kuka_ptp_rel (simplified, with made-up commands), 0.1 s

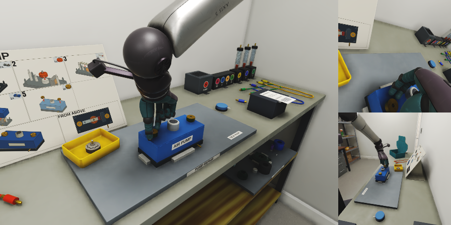R joints -8 86 55 90 67 -81 -40, 486 288 98, 0 1 -100, 83 -56 -1, 31, tips 15 23 125, 23 69 125, 6 70 126, -10 41 63, -22 39 58. Torso joints 887. Camera 72 455 369, 80 -41 -45, -43 -90 5

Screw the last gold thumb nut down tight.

PTP_REL {A1 2.59, A2 -1.24, A3 -1.67, A4 2.72, A5 -6.31, A6 7.27, A7 -6.16}
GRIP(32.1)
SET_torso({t1 0.8})
